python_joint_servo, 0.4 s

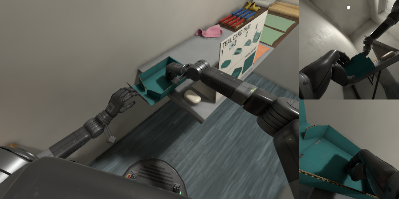R joints 72 18 -83 71 66 -31 5, 608 43 816, 17 19 -97, 62 74 25, 0, tips 10 45 119, 21 49 125, 3 52 125, -13 51 122, -27 53 109. L joints -16 43 -16 113 20 29 12, 401 181 852, 78 -52 -35, -29 19 -94, 46, tips 15 -16 124, 21 -77 125, 4 -77 125, -13 -78 121, -27 -80 109. Torso joints 259. Base. Head 14 52. Camera 96 20 1337, 54 15 -83, 24 -97 -2
right.servo_j([1.261, 0.322, -1.455, 1.240, 1.154, -0.549, 0.093])
right.gripper.move(0.000)
right.move_thumb(0.010, 0.045, 0.119)
right.move_index(0.021, 0.049, 0.125)
right.move_middle(0.003, 0.052, 0.125)
right.move_ring(-0.013, 0.051, 0.122)
right.move_little(-0.027, 0.053, 0.109)
left.servo_j([-0.284, 0.742, -0.287, 1.972, 0.343, 0.503, 0.207])
left.gripper.move(0.046)
left.move_thumb(0.015, -0.016, 0.124)
left.move_index(0.021, -0.077, 0.125)
left.move_middle(0.004, -0.077, 0.125)
left.move_ring(-0.013, -0.078, 0.121)
left.move_little(-0.027, -0.080, 0.109)
torso.move(0.259)
base.move(0.000, 0.000, 0.000)
head.move(0.245, 0.909)

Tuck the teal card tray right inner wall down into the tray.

right.servo_j([1.254, 0.319, -1.461, 1.231, 1.161, -0.551, 0.086])
right.move_thumb(0.009, 0.045, 0.119)
right.move_index(0.022, 0.048, 0.124)
right.move_middle(0.003, 0.051, 0.126)
right.move_ring(-0.012, 0.051, 0.122)
right.move_little(-0.027, 0.054, 0.109)
left.servo_j([-0.158, 0.676, -0.345, 1.921, 0.325, 0.501, 0.208])
left.gripper.move(0.050)
left.move_thumb(0.015, -0.015, 0.124)
left.move_index(0.021, -0.079, 0.126)
left.move_middle(0.004, -0.081, 0.126)
left.move_little(-0.027, -0.081, 0.109)
